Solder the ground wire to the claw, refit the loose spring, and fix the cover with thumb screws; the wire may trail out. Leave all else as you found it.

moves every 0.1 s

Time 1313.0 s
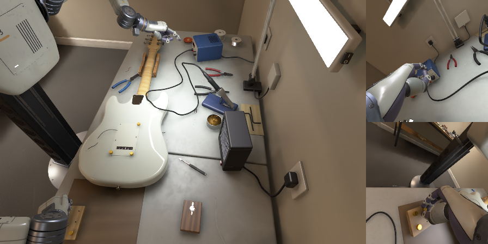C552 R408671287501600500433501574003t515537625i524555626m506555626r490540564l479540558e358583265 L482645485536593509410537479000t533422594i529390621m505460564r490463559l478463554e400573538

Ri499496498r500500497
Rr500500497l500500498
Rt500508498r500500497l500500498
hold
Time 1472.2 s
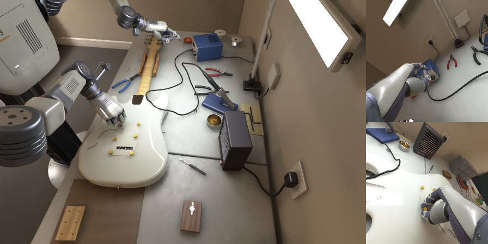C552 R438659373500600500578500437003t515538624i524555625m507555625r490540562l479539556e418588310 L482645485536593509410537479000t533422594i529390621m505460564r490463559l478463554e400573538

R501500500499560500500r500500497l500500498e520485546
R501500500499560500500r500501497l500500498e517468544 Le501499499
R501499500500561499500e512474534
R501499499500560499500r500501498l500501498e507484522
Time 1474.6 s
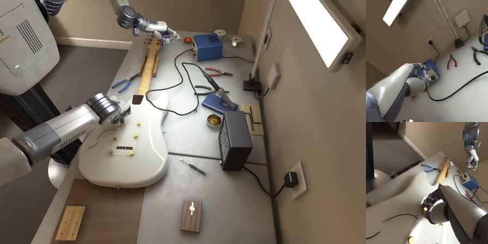C552 R439660373500600499497501600003t514538624i524555625m506556625r490543556l478542550e398587285 L482645485536593509410537479000t533422594i529390621m505460564r490463559l478463554e400573538

Rt501505498i500498499m500498499
R499498501500498500500t499500500i500500501m500499500
R499498501500497500500t500498500i500502500m500502500
R499498500500497500500t500496500i500504500m500504500
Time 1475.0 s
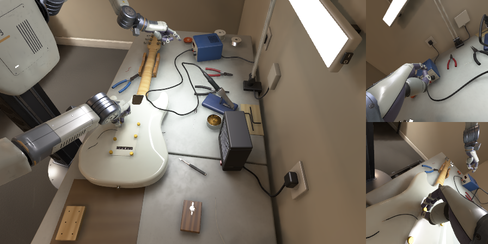C552 R439659373500600500495500600006t514535625i524556626m506557626r490543556l478542550e398588285 L482645485536593509410537479000t533422594i529390621m505460564r490463559l478463554e400573538

R500499499500487500500t501495500i500507500m500507500r500499502l500499501
R501500499499467500500r500496504l501498505
R501501500500449500500m500503500r500499505l500499504
R501500501500441500500r500499503l501499505
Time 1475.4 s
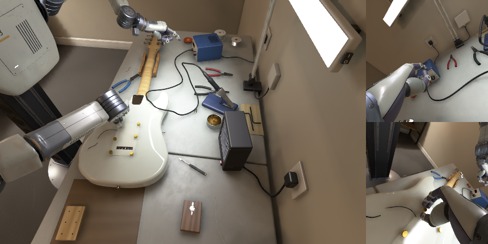C552 R439659373501600499462501592017t515531625i524562626m506563626r490541560l478540554e403590290 L482645484536593509410537479000t533422594i529390621m505460564r490463559l478463554e400573538

R501500501500439501500r500501504l501499504
R501499501500440500500l501499504
R501499501500439500500r500500503
R501500500499440500500t500501500r500500502
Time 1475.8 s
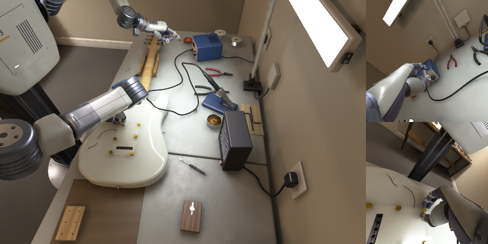C552 R439659373501600501408500539018t515530625i524563626m506563626r490541564l479539559e415591305 L482645485536593509410537479000t533422594i529390621m505460564r490463559l478463554e400573538

R501500500498440500500
R500501500499440500500r500499501
R500500501499439500500r500499501
R500500500499439500500e512482530
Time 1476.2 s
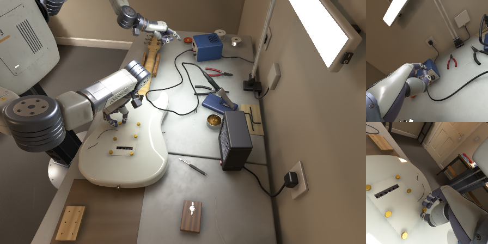C552 R439659373500600500407500464017t515531625i524563626m506563626r490540565l479539559e422589320 L482645485536593509410537479000t533422594i529390621m505460564r490463559l478463554e400573538

R500500501499439499500e511470529
R500500500499440500500
R500500500499440500500
R500500500500441501500e501477507
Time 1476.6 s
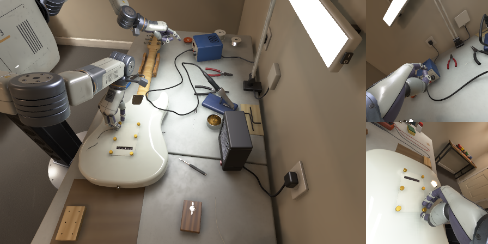C552 R439659373501600499459500409017t515531625i524563626m506563626r490540566l479539559e425579328 L482645485536593509410537479000t533422594i529390621m505460564r490463559l478463554e400573538

R499500500500440500500 Le500500500
R499500500500440500500e497481494
R499499500499440500500
R499501500499441501500e493489477
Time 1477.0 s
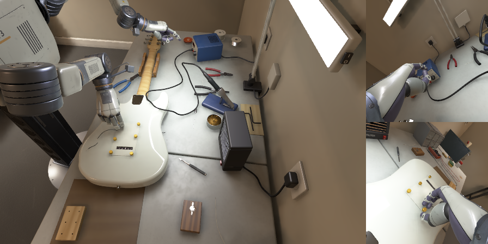C552 R439659373501600500535499406017t515531625i524563626m506563626r490540566l479539559e424572327 L482645485536593509410537479000t533422594i529390621m505460564r490463559l478463554e400573538

R500499500500441501500e488504462
R499500500500441501500e483515447
R500500499501440500500e476513442
R500500499500440499500
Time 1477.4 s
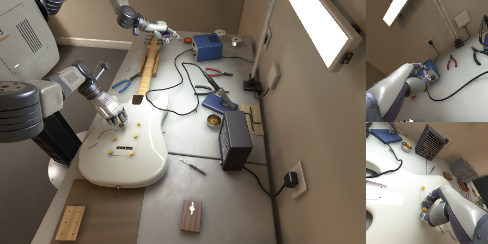C552 R438659373499600499590500457017t515531625i524563626m506563626r490540566l479539559e419573311 L482645485536593508410537479000t533422594i529390621m505460564r490463559l478463554e401572538

R500501499500440499500
R500499500500440500500e467484455
R500499499501452500500e468499459
R501500499501472500500
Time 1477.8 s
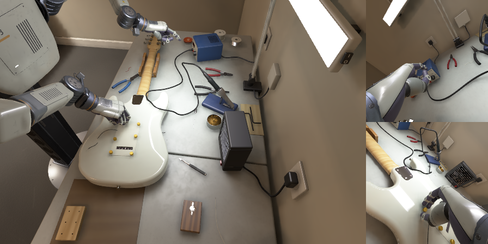C552 R438659373500600498596500529017t515531625i524563626m506563626r490540566l479539559e407569295 L482645485536593508410537479000t533422594i529390621m505460564r490463559l478463554e400573538

R501500499
hold
R501500500
hold
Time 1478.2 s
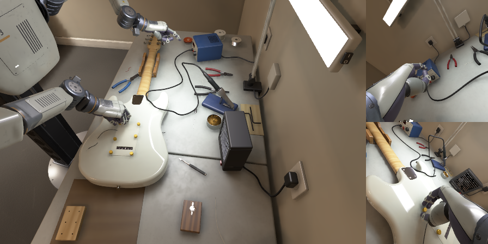C552 R438659373501600499593500537017t515531625i524563626m506563626r490540566l479539559e405569292 L482645485536593509410537479000t533422594i529390621m505460564r490463559l478463554e400573538

hold
R500501500500501500500t500506500i500494500m500494500e499506497
R501502500500502500500e498510495
R501502500500503500500t500506500i500493500m500494500e498513496
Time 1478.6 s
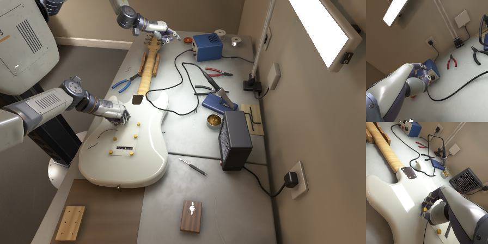C552 R438659373501600499593500536008t515535625i524558626m506559626r490540566l479539559e405571292 L482645485536593509410537479000t533422594i529390621m505460564r490463559l478463554e400573538

Rt500506500i500493500m500494500e498511497
R500500500500503500500t500501499i500494499m500494499
R500500500500506500500t500505498i499497498m500498498
R500501500500523500500t501511496i498496498m500497497r500500499l500500499
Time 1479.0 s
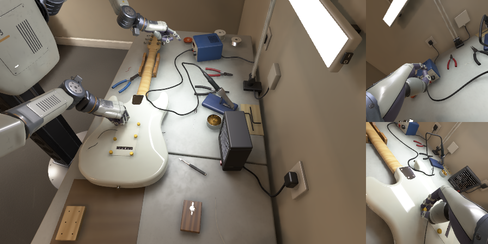C552 R439659373501600499595500532004t515536625i525554626m506555626r490540566l479539559e405574291 L482645485536593509410537479000t533422594i529390621m505460564r490463559l478463554e400573538

R500500501500542500500t501516495i498495498m500495497r500500497l500500497e522521526
R500500501500556500500t501513496l501500497e530524538
R501500501500559500500t502511497r500500497
R501500501500560499500t503512496r500500497l501501498
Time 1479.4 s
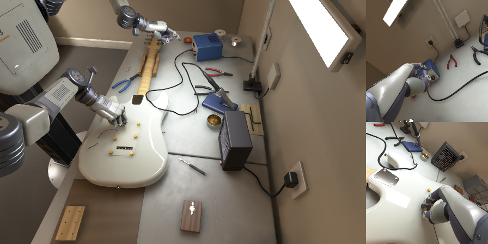C552 R438659373500600500596500472002t513537624i524553626m507556626r490540562l479539556e414583302 L482645485536593509410537479000t533422594i529390621m505460564r490463559l478463554e400573538

R501500500499561500500t504514496m499493497l500500498e522524544
R500500500499560500500t506514495m499492496r500500497l500500498e522501546
R500500500499560500500m499491496l500500498e521479546
R500500499499560500500t509513496r500501497l500501498e518465544
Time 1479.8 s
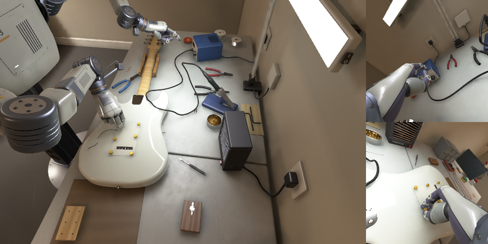C552 R439660374500600500549500413000t511539624i524552625m506557626r490540559l479540554e422586319 L482645485536593509410537479000t533422594i529390621m505460564r490463559l478463554e400573538

R501499499500560500500m499492496l500501498e511476531
R500499498500561500500e507485521
R500499498500561500500t509513496m499491496r499501499l500501499e503499510
R500500498500560500500
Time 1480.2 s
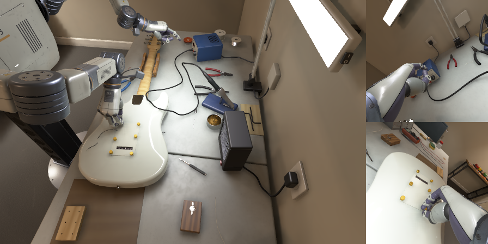C552 R439659374501600499474499403000t513539624i524550624m506557625r490541557l478541552e425579329 L482645485536593509410537479000t533422594i529390621m505460564r490463559l478463554e400572538

R499500498501560500500
R498500498501560500500i500501500m500490495r500501499
R497500499501560500500
R497500499501560500500
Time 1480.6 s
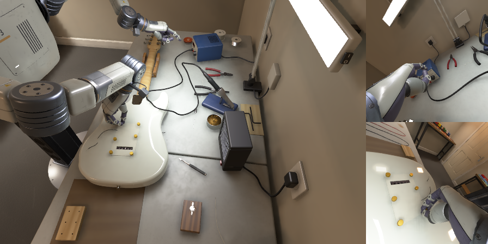C552 R440659373501600499414500449000t517539624i523547623m506557626r490542556l478541551e424585324 L482645485536593509410537479000t533422594i529390621m505460564r490463559l478463554e400573538

R497501500501560500500t502513495i501505502m500489495r500501499
R497501500501561500500
R498502500501561500500e478514456
R498502500501561499500t503514495i501507503m499488494
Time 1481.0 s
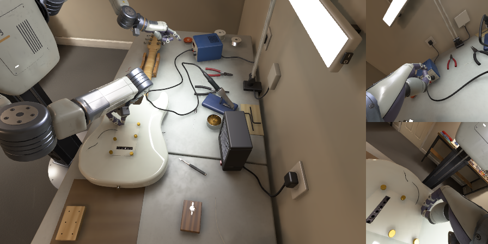C552 R439659373500600498403500523000t515539624i522547623m506558626r490543556l478541551e418589310 L482645484536593509410537479000t533422594i529390621m505460564r490463559l478463554e400573538

R498502501501560499500t501513496
R498502501501560499500
R498503502501560499500
R499503502501560499500i502508503m500489494
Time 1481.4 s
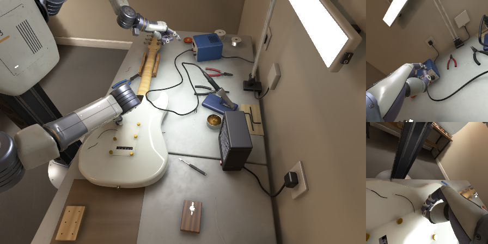C552 R439659372500600498446501584000t513539624i522546622m505557626r490543556l478541551e407590294 L482645484536593509410537479000t533422594i529390621m505460564r490463559l478463554e400573538

R499503502501557499500m500490495
R500502502502539499500
hold
Rt506512496m500488494
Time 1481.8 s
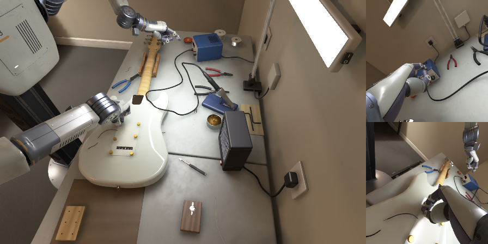C552 R438659372499600500497500600000t511540624i522545622m505557626r490543556l478541551e398586285 L482645484536593509410537479000t533422594i529390621m505460564r490463559l478463554e400573538

R500502503500500499500
hold
hold
hold
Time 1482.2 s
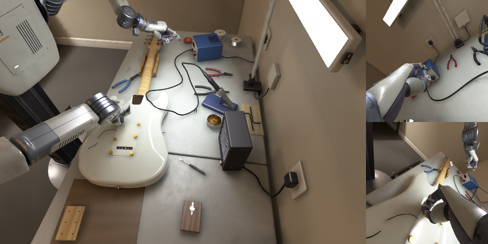C552 R438659372499600499497501600000t511540624i522545622m505557626r490543556l478541551e398586285 L482645484536593509410537479000t533422594i529390621m505460564r490463559l478463554e400573538

R500500501500500500500
Rt508512496
hold
R500501501
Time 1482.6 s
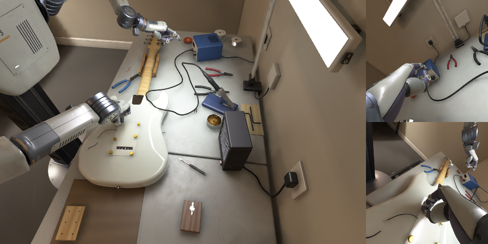C552 R438658372499600499498501600000t512541623i522547623m505557626r490543556l478541551e398586285 L482645485536593509410537479000t533422594i529390621m505460564r490463559l478463554e400573538

R500500500500500500500
Ri501506503
hold
Rt503509497
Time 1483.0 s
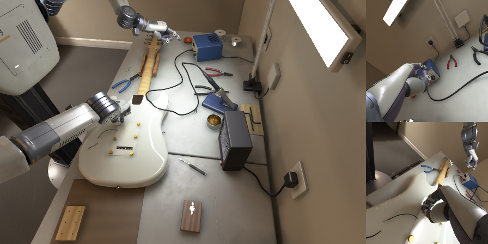C552 R439658372498600499498501600000t513543623i523548624m505557626r490543556l478541551e399586285 L482645485536593509410537479000t533422594i529390621m505460564r490463559l478463554e400573538

Ri499499500m501492497
R500500500500500500500t503508497i500500499
hold
hold
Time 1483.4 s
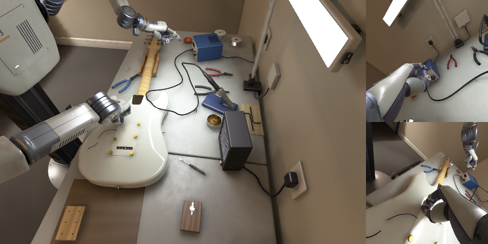C552 R439658372498600499498501600000t513544623i523549623m506558626r490543556l478541551e399586285 L482645485536593509410537479000t533422594i529390621m505460564r490463559l478463554e400573538

Rt502507497m500492496
R499501501t502504498i500501501m500493497r500500501
R499503502500499498500t502492500i502511502m500503498r500500503l500500501
R499504503t501477502i502522503m501516499r500499504l500499503
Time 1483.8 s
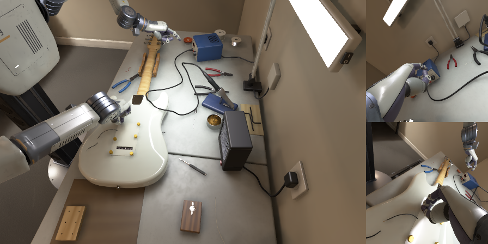C552 R439658372499600499498501600000t513543622i524550623m506557625r490543557l478542552e399586285 L482645485536593509410537479000t533422594i529390621m505460564r490463559l478463554e400573538

R499504502501499498500t501471502i501530502m500520500r500499506l501498505
Rt500476501i500521500m500517500r500499504l500499504
Rt500489500i499511500m500508500
Rt501497500i499503500r500500502l500500502
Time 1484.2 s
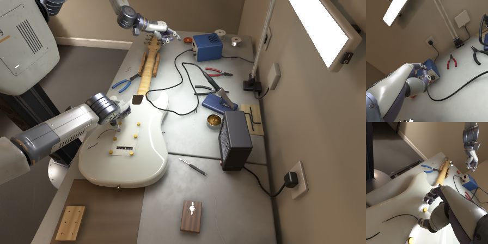C552 R438659373500600500497500600050t514514624i525579626m506578625r490542562l478540556e398586285 L482645485536593509410537479000t533422594i529390621m505460564r490463559l478463554e400573538

Ri499500500
Rr500500502l501500502
hold
Rr500499501
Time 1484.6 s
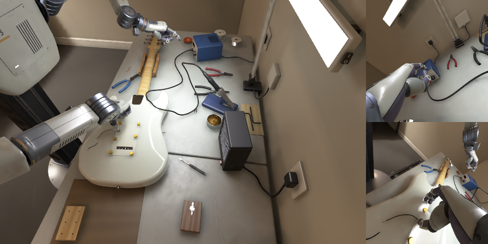C552 R438659373500600500497500600050t515514624i524580626m506579625r490542564l479540559e398586285 L482645485536593509410537479000t533422594i529390621m505460564r490463559l478463554e400573538

Rr500499501l500499501
R500496500
R500485500r500499501
R500472496500499500500
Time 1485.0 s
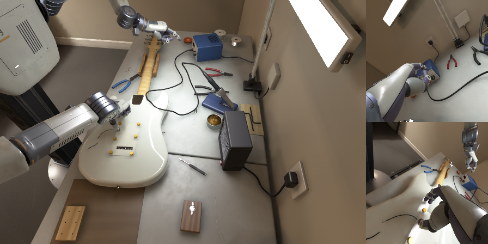C552 R438657373500600500497500600050t515514624i524580626m506579625r490540566l478539560e398586285 L482645485536593509410537479000t533422594i529390621m505460564r490463559l478463554e400573538

R500460486500495500500
R500455474500489500500
R500456462500484500500
R500460454500481500500
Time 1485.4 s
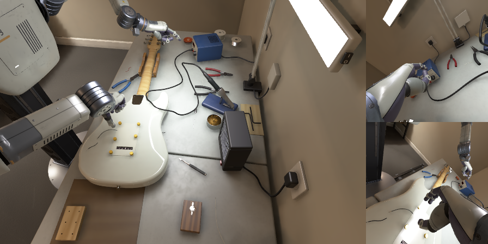C552 R438642365501600500485500599050t515514624i524580626m506579625r490540566l478539560e393580280 L482645485536593509410537479000t533422594i529390621m505460564r490463559l478463554e400573538

R500463450500480501500
R500464452499480501500
R500469459499482501500
R500476468499486500500
